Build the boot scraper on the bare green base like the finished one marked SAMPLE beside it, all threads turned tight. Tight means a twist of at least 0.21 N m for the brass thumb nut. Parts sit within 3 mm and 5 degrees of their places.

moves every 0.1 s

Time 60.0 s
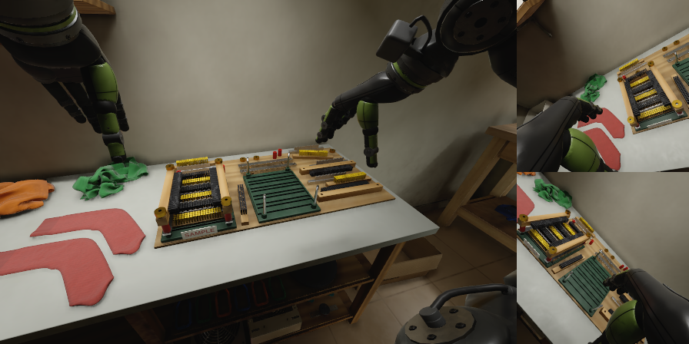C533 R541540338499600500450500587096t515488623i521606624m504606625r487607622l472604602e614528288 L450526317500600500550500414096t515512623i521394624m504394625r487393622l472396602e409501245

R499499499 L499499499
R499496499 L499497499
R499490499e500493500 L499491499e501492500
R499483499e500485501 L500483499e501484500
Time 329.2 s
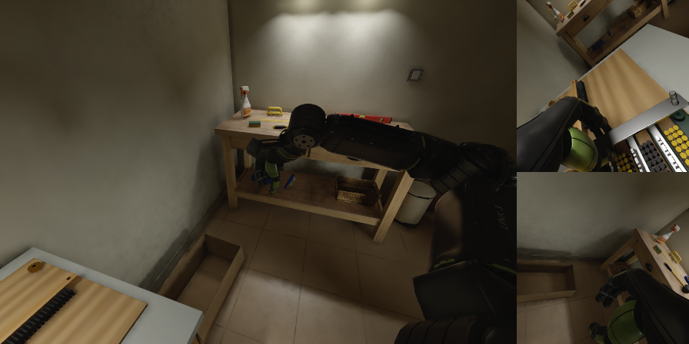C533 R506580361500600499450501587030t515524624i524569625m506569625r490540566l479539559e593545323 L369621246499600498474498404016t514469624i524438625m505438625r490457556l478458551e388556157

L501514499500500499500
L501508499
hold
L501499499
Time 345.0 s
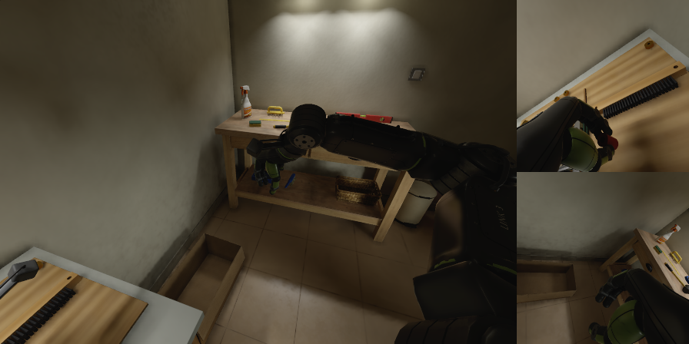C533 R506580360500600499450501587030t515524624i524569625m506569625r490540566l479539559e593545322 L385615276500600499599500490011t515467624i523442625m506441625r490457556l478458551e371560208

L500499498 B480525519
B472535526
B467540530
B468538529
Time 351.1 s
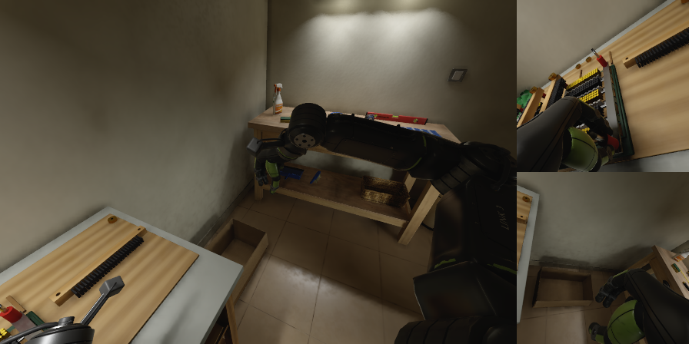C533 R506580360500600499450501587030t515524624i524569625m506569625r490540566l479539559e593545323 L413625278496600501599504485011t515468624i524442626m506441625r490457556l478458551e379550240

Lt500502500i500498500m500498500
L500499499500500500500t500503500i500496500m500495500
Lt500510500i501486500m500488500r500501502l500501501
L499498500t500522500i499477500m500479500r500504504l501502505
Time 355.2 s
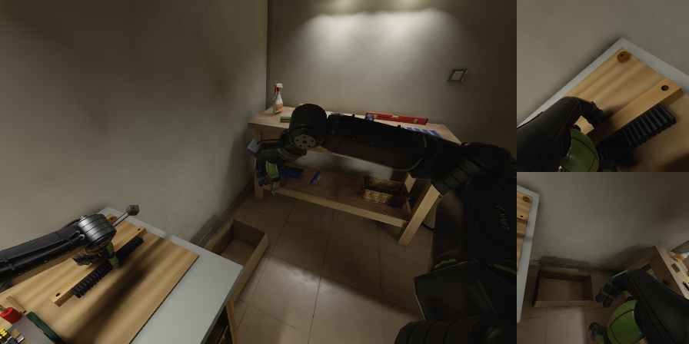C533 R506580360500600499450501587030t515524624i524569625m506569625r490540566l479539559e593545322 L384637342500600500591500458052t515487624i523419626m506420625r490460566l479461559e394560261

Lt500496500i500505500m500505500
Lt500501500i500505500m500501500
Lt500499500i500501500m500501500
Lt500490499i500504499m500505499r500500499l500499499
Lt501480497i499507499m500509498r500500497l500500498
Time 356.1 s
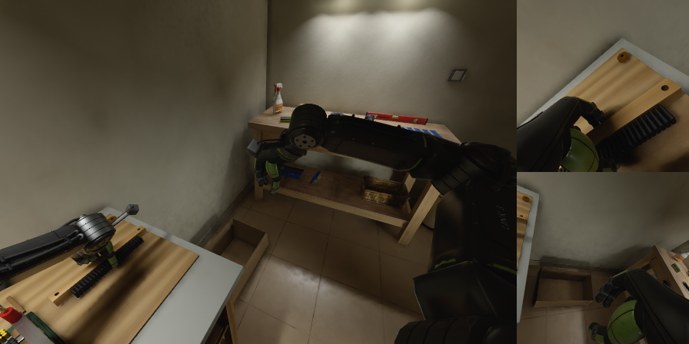C533 R507580360500600499450501587030t515524624i524569625m506569625r490540566l479539559e593545322 L384635342500600500590500457047t515484624i523423625m507423625r490460562l479460555e393559260

L499451485500511500500r500500497l500500498e481468477
L499446476500518500500e475463464
L499445470500522500500r500499497l500500498
L499450467500525500500
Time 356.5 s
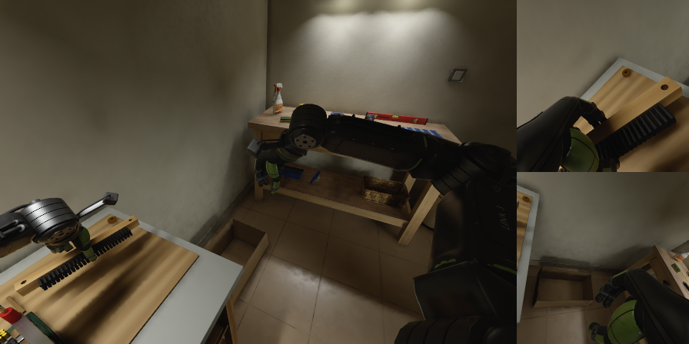C533 R507580360500600499450501587030t515524624i524569625m506569625r490540566l479539559e593545322 L384615335499600500580501440047t515484624i523423625m507423625r491460559l479460553e383545245

L499468464500529500500
L500486459500532499500r499499499l500499499
L499496457500533499500e483504443
L499497457500534499500e488505445
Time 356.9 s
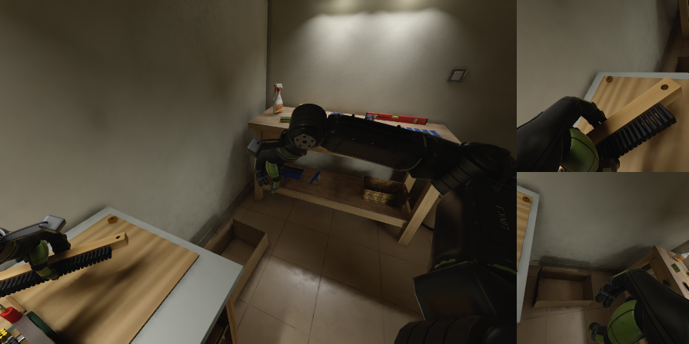C533 R506580360500600499450501587030t515524624i524569625m506569625r490540566l479539559e593545323 L384604317499600500540501409047t515484624i523423625m507423625r490459557l479459552e374543221

L499498458500534500500r500499499l500499499e493507451
L499497458500534500500
L500498458500534499500
L500500459500533499500
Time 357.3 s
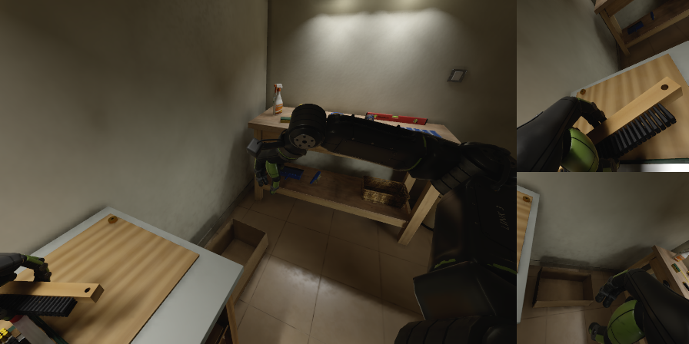C533 R506580360500600499450501587030t515524624i524569625m506569625r490540566l479539559e593545323 L384604298499600500490500401047t515484624i523423625m507423625r490458556l478458551e372547200

L499506465500528500500
L499509474500521500500
L500507486500512499500
L501502495
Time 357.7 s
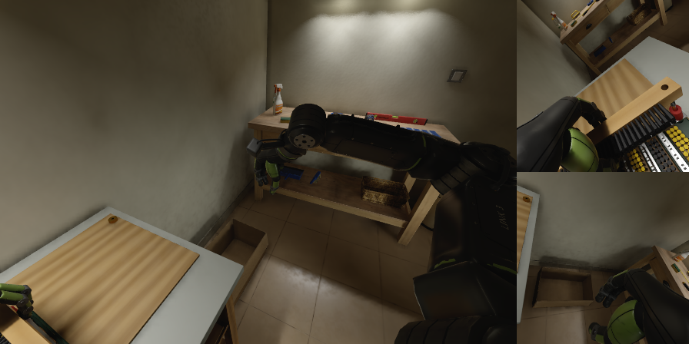C533 R506580360500600499450501587030t515524624i524569625m506569625r490540566l479539559e593545323 L384607288499600501460500408047t515484624i524423625m507423625r490458556l478458551e373551192

hold
hold
hold
hold
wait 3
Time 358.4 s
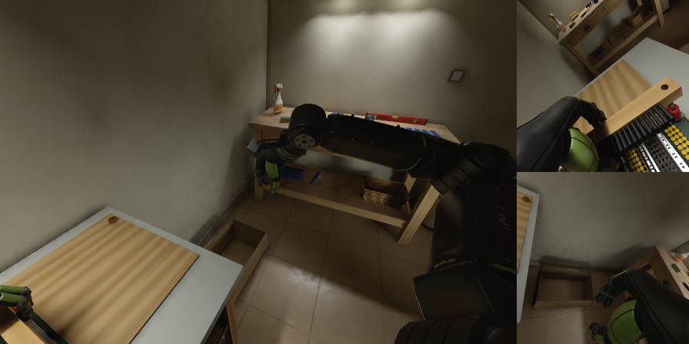C533 R506580360500600499450501587030t515524624i524569625m506569625r490540566l479539559e593545323 L384607287500600501458500409047t515484624i524423625m507423625r490458556l478458551e373551192

L502504500499500501500
L503509501498501502500
L503509501
L501505500
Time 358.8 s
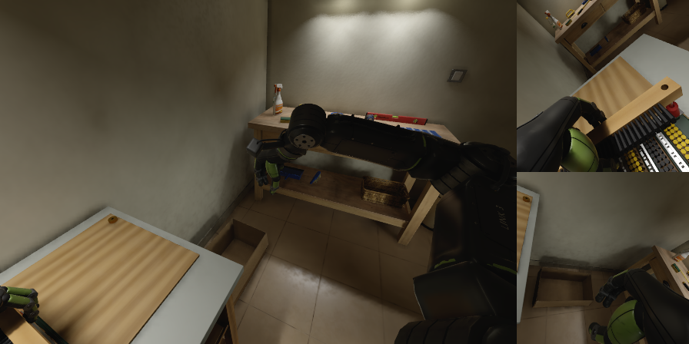C533 R506580360500600499450501587030t515524624i524569625m506569625r490540566l479539559e593545323 L384610288498600499457498410047t515484624i524423625m507423625r490458556l478458551e372552193

L501502499
L501501500
L501501499
L500501498
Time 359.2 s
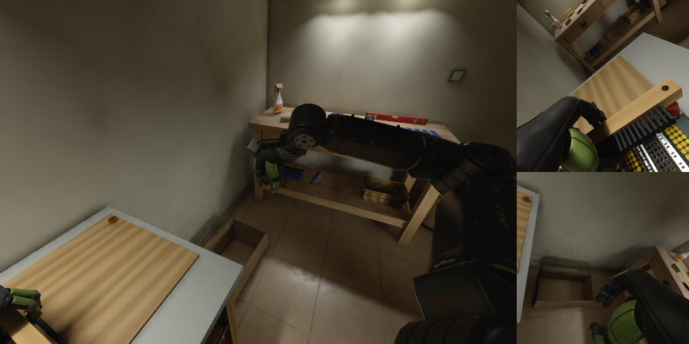C533 R506580360500600499450501587030t515524624i524569625m506569625r490540566l479539559e593545323 L384612288498600499458498409047t515484624i524423625m507423625r490458556l478458551e372552194

L500502498
L501502500
hold
hold
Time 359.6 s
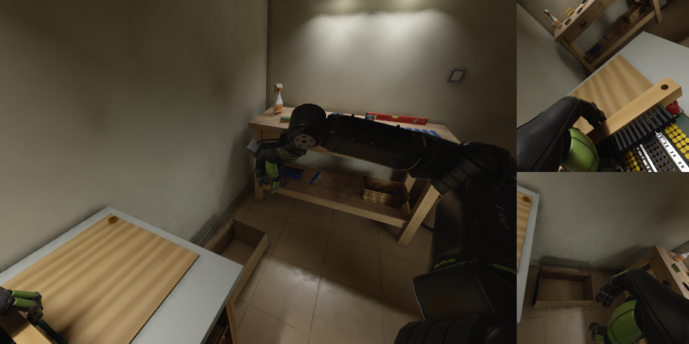C533 R506580360500600499450501587030t515524624i524569625m506569625r490540566l479539559e593545323 L384613288498600499458498409047t516484624i523423625m507423625r490458556l478458551e372552194

L501499499
hold
L501500499
L501506499
L501512499
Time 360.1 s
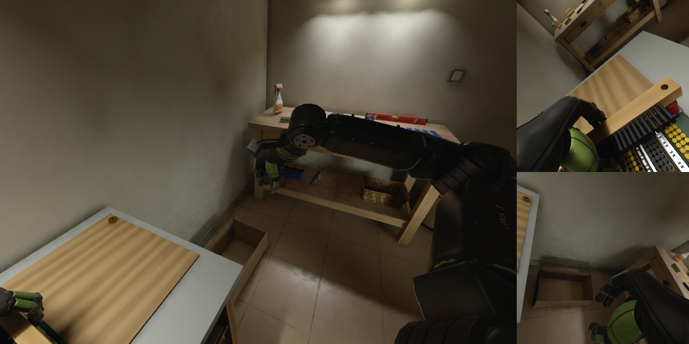C533 R506580360500600499450501587030t515524624i524569625m506569625r490540566l479539559e593545323 L384615288498600499458498409047t516484624i523423625m507423625r490458556l478458551e372553194

L500513499
L500512499
L501506499
Le500498503
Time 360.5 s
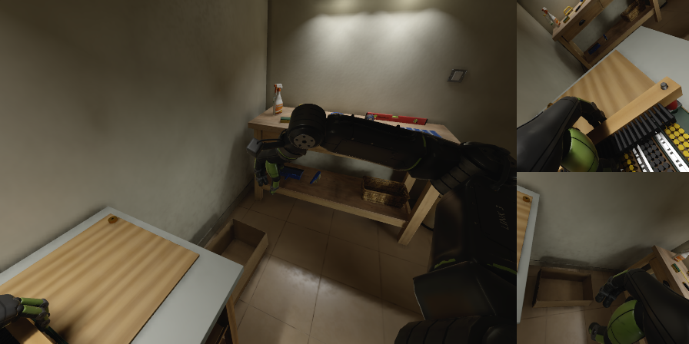C533 R506580360500600499450501587030t515524624i524569625m506569625r490540566l479539559e593545323 L384620287498600499457498410047t516484624i523423625m507423625r490458556l478458551e372554194

L501498499
hold
Lt501477496i500511499m499512497r500499500
Lt500489499i500505500m499506499
Lt500501500i499500500m501500500r500501500
Lt500502500i499498500m501498500r500501500
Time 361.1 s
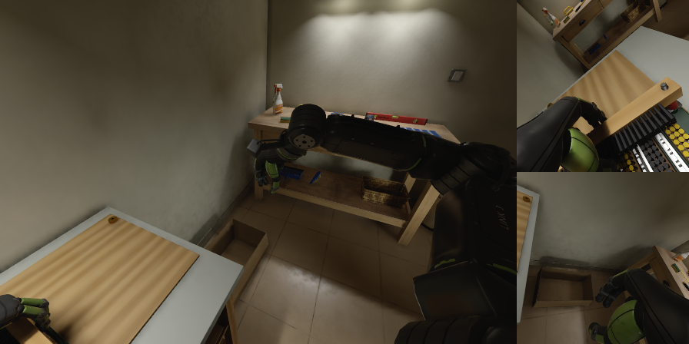C533 R506580360500600499450501587030t515524624i524569625m506569625r490540566l479539559e593545323 L384620288498600499457498410048t515486625i524422626m506422626r490457556l478458551e372554195

Lt500504500i500495500m500495500
Lt500507500i500492500m500492500r500501502l500501502
Lt500506500i500494500m499493500r500501503l500501503
L499490500500499500500t500503500i500497500m500497500r500501507l501502506
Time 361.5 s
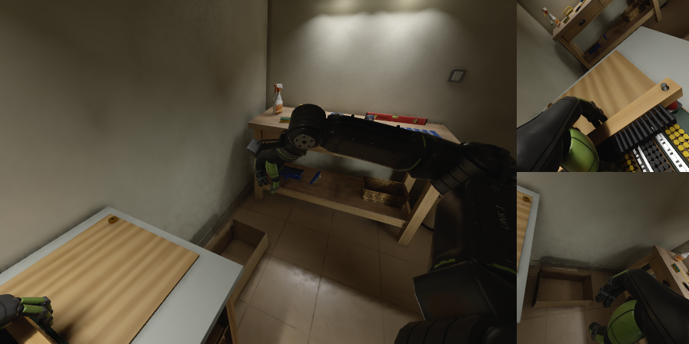C533 R506580360500600499450501587030t515524624i524569625m506569625r490540566l479539559e593545323 L384620288498600499457498410062t515492625i523415626m507415626r490459558l478459552e372554195

L497476500r500501506l500501504
L484473501500492500500
L464480504500483500500r500500502l500500502
L451488506500477500500t500499500r500500502
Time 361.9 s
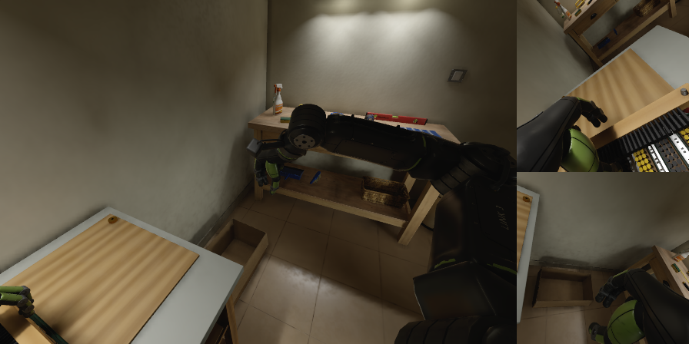C533 R506580360500600499450501587030t515524624i524569625m506569625r490540566l479539559e593545323 L379611288498600499466498406063t515493625i523415626m507414626r490460563l478460556e372552193

L446492507500475500500e500494504
L447499507500475500500r500500502l500500502e499494510
L448507506500475500500
L451517505500476501500l501500501
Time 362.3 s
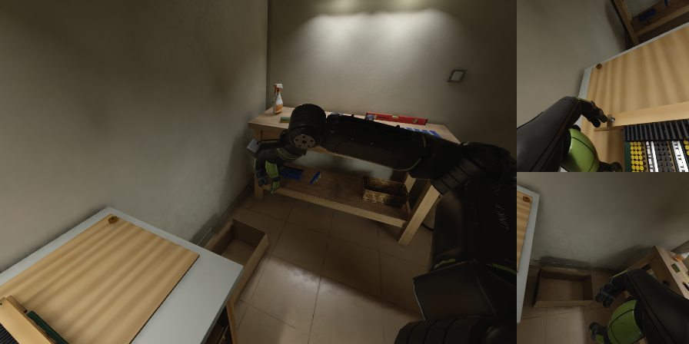C533 R506580360500600499450501587030t515524624i524569625m506569625r490540566l479539559e593545323 L352610292500600498508498400063t515492625i523415626m507414626r490460566l478461559e372550197

L453525505500477501500
L454528506500478501500
L454528506500478501500
L454529506500478501500e502509532
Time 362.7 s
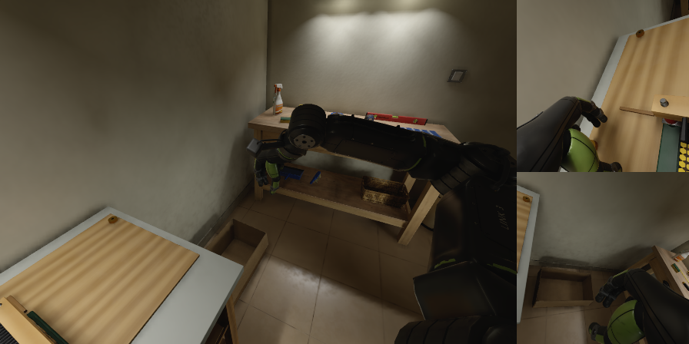C533 R506580360500600499450501587030t515524624i524569625m506569625r490540566l479539559e593545323 L331622294501600498542498409062t515492625i523415626m507414626r490460566l479461559e372554207

L455529505500478501500e502511538
L460525505500481501500
L469519504500485501500
L482512502501490501500
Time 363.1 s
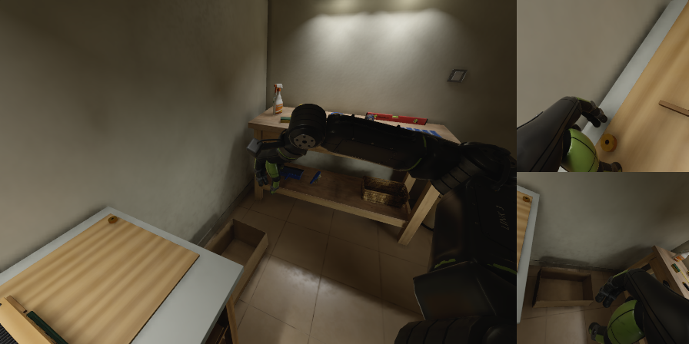C533 R507580360500600499450501587030t515524624i524569625m506569625r490540566l479539559e593545323 L314633296501600498566498425062t515492625i523415626m507415626r490460566l479461559e374560222

L494505500
hold
L501499499
hold
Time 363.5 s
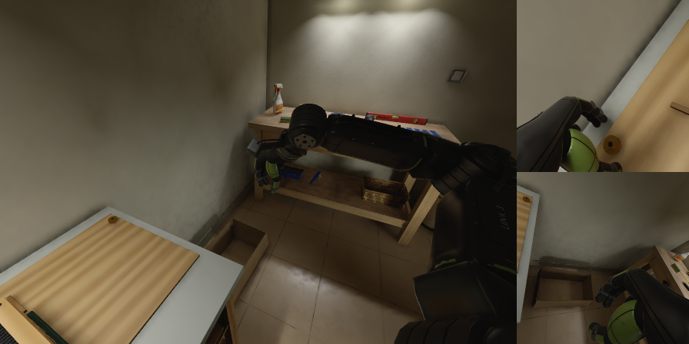C533 R507580360500600499450501587030t515524624i524569625m506569625r490540566l479539559e593545323 L312634297501600499568499427062t515492625i523415626m507415626r490460566l479461559e374561224

hold
hold
Lt500493500i500506500m500507500
L502500498t500497500i500501500m500502500
L502501498t500486499i500506500m499507499r500500498l500500499
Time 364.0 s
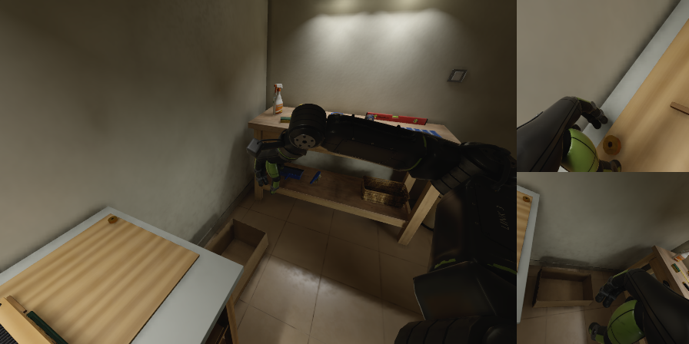C533 R507580360500600499450501587030t515524624i524569625m506569625r490540566l479539559e593545323 L312635297501600499568499427055t516488625i523418626m507419626r490460566l479461559e374561224

L501501498t499496500m500506500r499500500l500501500
L501500498t500496500
L501501498t500499500i500505500m500504500r500500501l500500501
L501506498t501489498i500506499m500505498r500500499l500500499
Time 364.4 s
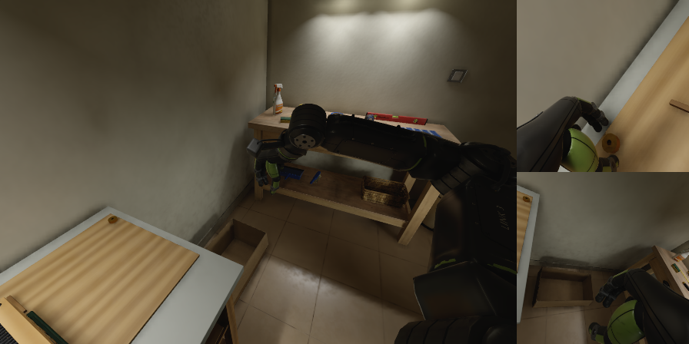C533 R507580360500600499450501587030t515524624i524569625m506569625r490540566l479539559e593545323 L312636296501600499568499427044t515482624i523422626m507425626r490460566l479461559e374562224

L501510499t500499500i500503500m500501500r501500500l500500501
L501507500t500492499i500505499m500505499r500500499l500500499
Lt499505501i500499500m500498501r500500501l500500501
Li500499500
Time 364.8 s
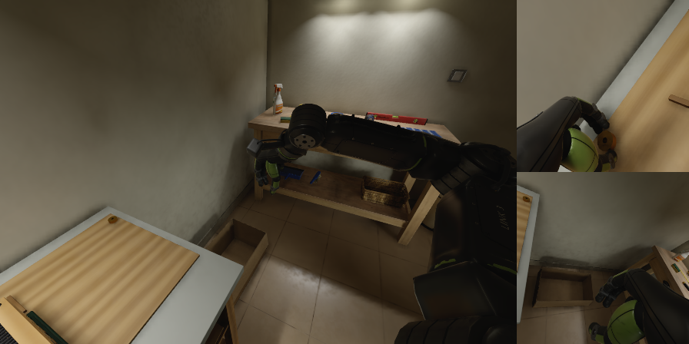C533 R507580360500600499450501587030t515524624i524569625m506569625r490540566l479539559e593545323 L312639296501600499568499427033t515476624i523428625m506428625r490460566l478461559e374564225

hold
Lt500502500m500499500
hold
L502498499
hold
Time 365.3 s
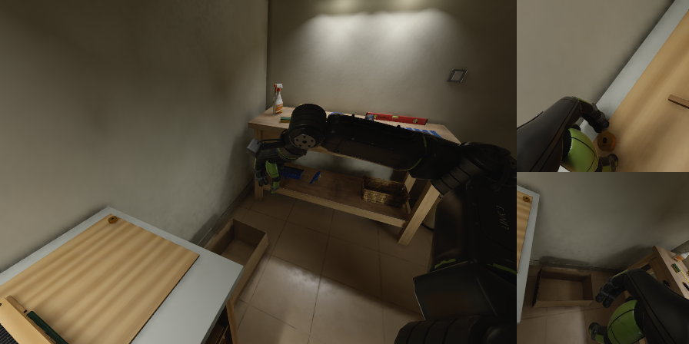C533 R507580360500600499450501587030t515524624i524569625m506569625r490540566l479539559e593545323 L312639296501600499568499427040t515481624i523426625m506425625r490460566l478461560e374564225

hold
L501498499
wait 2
Lt500495500i500504500m500505500
hold
Lt500495500i500504500m500505500
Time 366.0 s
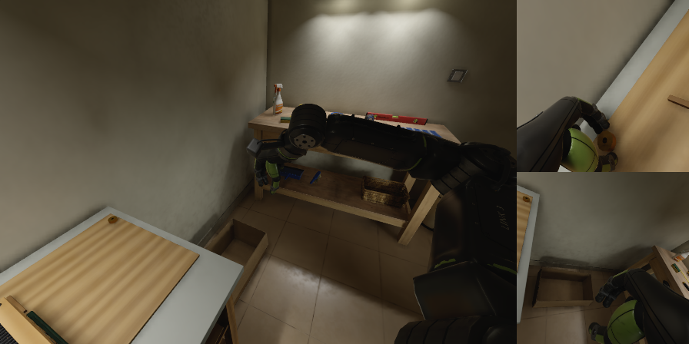C533 R507580360500600499450501587030t515524624i524569625m506569625r490540566l479539559e593545323 L312639296501600499568499427034t515477624i523429625m506429625r490460566l478461560e374564224

Lt500496500i500504500m500505500
Lt500496500i500504500m500505500
Lt500496500i500504500m500505500
Lt500499500i500504500m500501500
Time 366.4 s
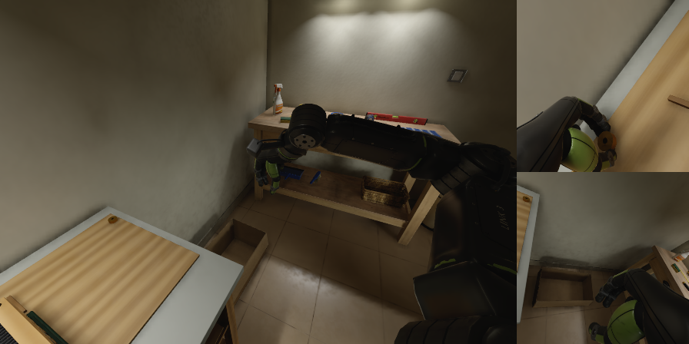C533 R507580360500600499450501587030t515524624i524569625m506569625r490540566l479539559e593545323 L312639296501600499568499427025t515474624i523433625m506434626r490460566l478461560e374564224

Lt500501500i500504500
Lt500499500i501500500m500501500
Lt501493499i500501500m500504499r500500499l501500499
Lt501487497i499503499m500506498r500500497l501500497
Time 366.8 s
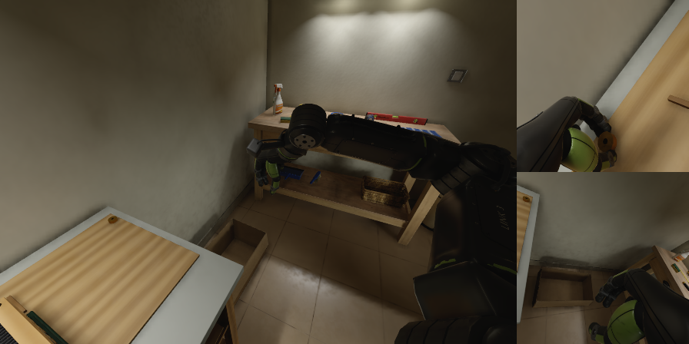C533 R507580360500600499450501587030t515524624i524569625m506569625r490540566l479539559e593545323 L312639296501600499568499427025t515474625i524434626m507434626r490460566l479461560e374564225

Lt501491498m500505498
L505490500500499500500t500491498i499505499m499506498r500500497l501500497
L510476501500496500500t500490498i500506499m499507498r500500497l501500497
L520468501500492500500r500500497
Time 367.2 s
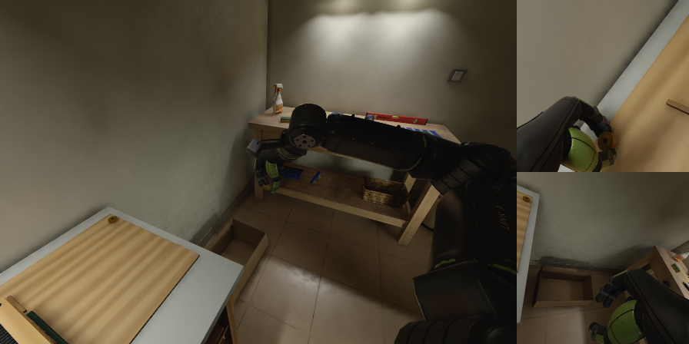C533 R507580360500600499450501587030t515524624i524569625m506569625r490540566l479539559e594545323 L314634296501600499570499429023t515473624i524435626m506435626r490460562l479461556e374560222

L531469502500488500500t500488497r500500497l500500498e497471485
L538473503499485500500t501486496i499505498m500507497r500500497l500500498e499479487
L542473505499483499500t501484496i499506498m500508497l500499498e500487490
L543471506500482499500t501485496r500499498l500499498
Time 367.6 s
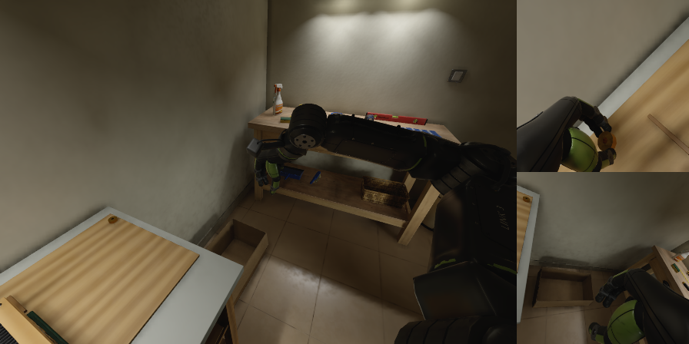C533 R506580360500600499450501587030t515524624i524569625m506569625r490540566l479539559e593545323 L329622298501600499584499445022t515472624i524436625m506435626r491461559l479461553e372550216

L542472505500482500500
L544472505500482500500r500499498l500499499
L545476505499482499500
L543484505499482499500e506487522
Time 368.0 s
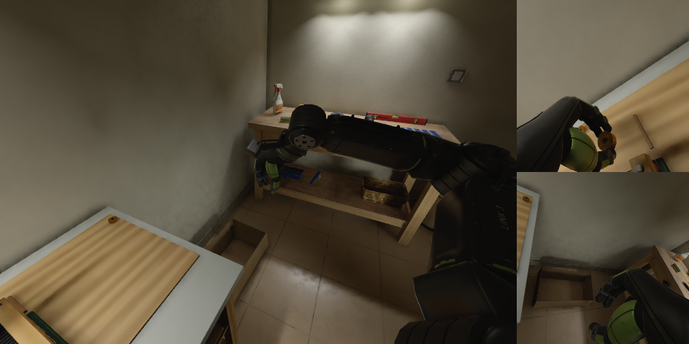C533 R506580360500600499450501587030t515524624i524569625m506569625r490540566l479539559e593545323 L347611301500600500595500470022t515472624i524436625m506435626r491459557l479459552e373544218

L537494504499485499500r499499499l500499499e506491522
L527501503499489499500e505497519
L515502501499494499500e503500512
Lr500498500e501501504
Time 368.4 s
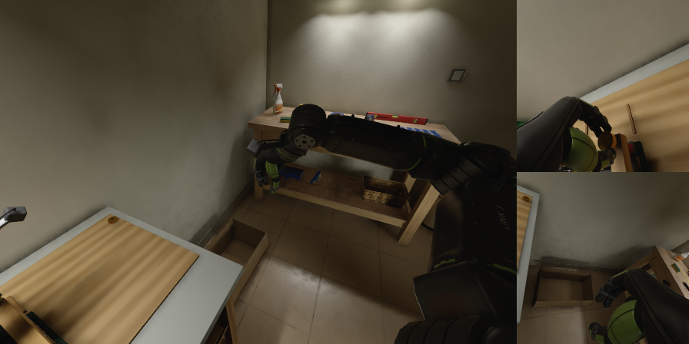C533 R506580360500600499450501587030t515524624i524569625m506569625r490540566l479539559e593545322 L359609302500600499599500487022t515472624i524436625m506435626r490459556l478458551e375541225

R500498498 L500499499500500499500
hold
L500500499
L499503499501500500500
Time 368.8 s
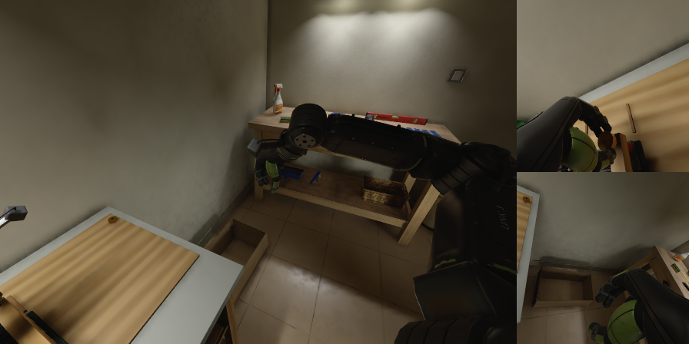C533 R507580360500600499450501587030t515524624i524569625m506569625r490540566l479539559e593545323 L359610302501600499599499487022t515472624i524436625m506435626r490457556l478458551e375542225

L498505499
L499504499501500500500
L500503499
L500503498
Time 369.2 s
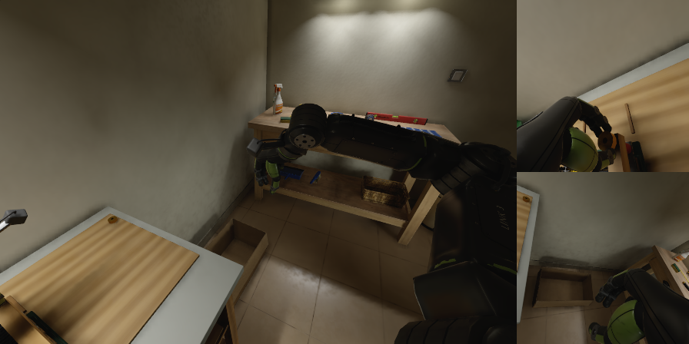C533 R507580360500600499450501587030t515524624i524569625m506569625r490540566l479539559e593545323 L358612302501600500599499487022t515472624i524436625m506435626r490457556l478458551e375543225

L500502498
L501502499
L501502499
hold
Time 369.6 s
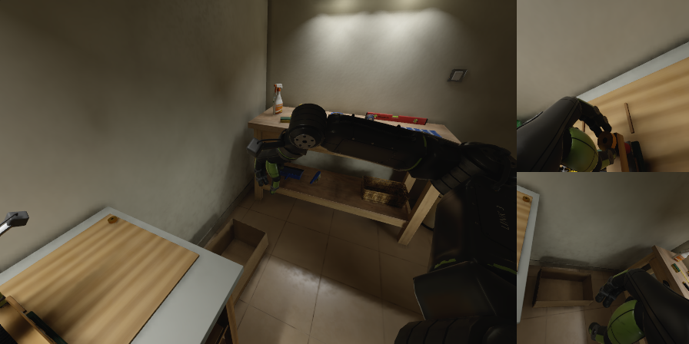C533 R506580360500600499450501587030t515524624i524569625m506569625r490540566l479539559e593545323 L358613302501600500599499487022t515472624i524436625m506435626r490457556l478458551e375543225

hold
L499500498
L497499498
L498499497
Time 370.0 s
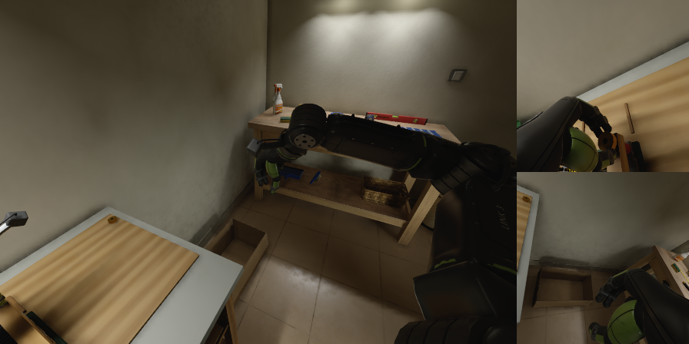C533 R506580360500600499450501587030t515524624i524569625m506569625r490540566l479539559e593545323 L358613302501600500599499486022t515473625i524436625m506436625r490457556l478458551e375543225

L499499495
L501499495
L502499496t499485496i498506498r500500499
L502499498
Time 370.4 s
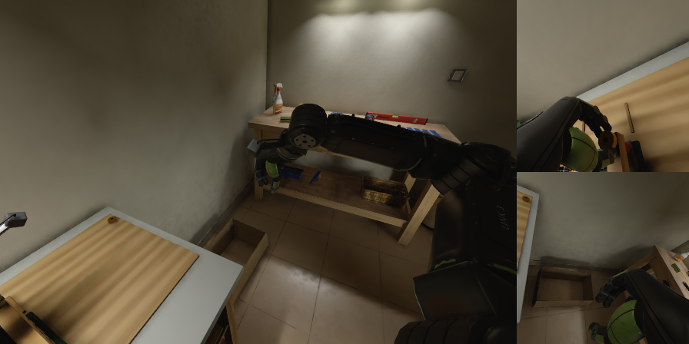C533 R507580360500600499450501587030t515524624i524569625m506569625r490540566l479539559e593545322 L358613302501600501599499487021t516472624i525435625m506436625r490457556l478458551e375543223

L502499500
L501499500
L499499501e502496505
L498499500e501498503
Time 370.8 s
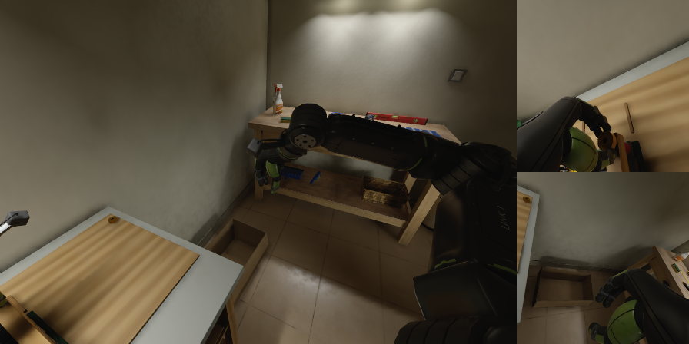C533 R507580360500600499450501587030t515524624i524569625m506569625r490540566l479539559e593545323 L358613303501600500599499487022t515472624i524436625m506436626r490457556l478458551e375543225

L497499498
L498500498
L500501497
hold
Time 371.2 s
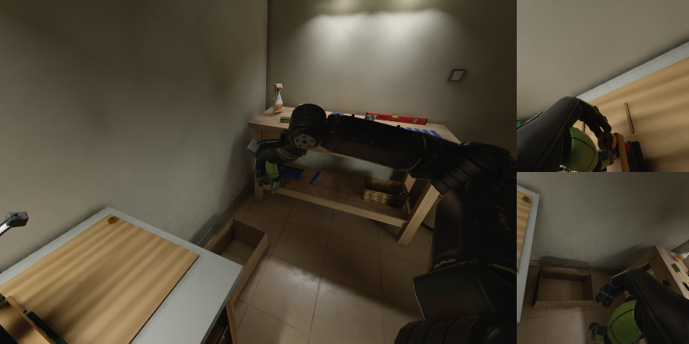C533 R506580360500600499450501587030t515524624i524569625m506569625r490540566l479539559e593545323 L358613302501600500599499487021t515472624i524436625m506436625r490457556l478458551e375543225

hold
Lt498485496
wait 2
L498500498
L496499497
L497499495
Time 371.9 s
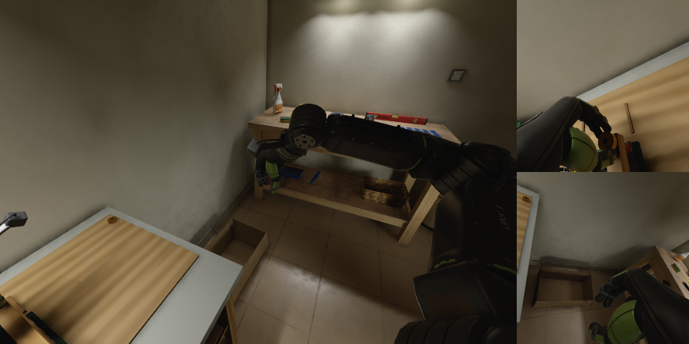C533 R506580360500600499450501587030t515524624i524569625m506569625r490540566l479539559e593545322 L358613302501600500599499486022t515473625i524436625m506437625r490457556l478458551e374543224

L498499494
L500499494
L502499495
L503499497
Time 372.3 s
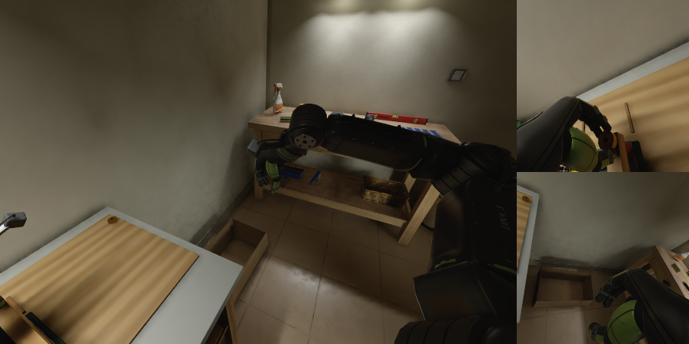C533 R507580360500600499450501587030t515524624i524569625m506569625r490540566l479539559e593545322 L359613301501600501599499487021t515472624i524435625m506436626r490457556l478458551e375543223

L503499499
L501499500
L499499501
L497499500
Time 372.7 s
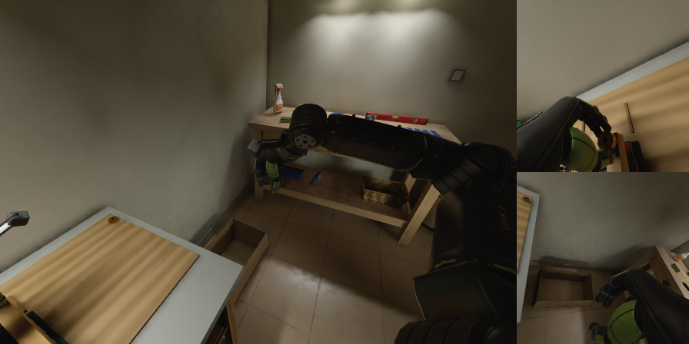C533 R507580360500600499450501587030t515524624i524569625m506569625r490540566l479539559e593545323 L358613303501600500599499487021t514472625i524435625m506436626r490457556l478458551e375543225

L495499498
L497500497
L500501496
hold
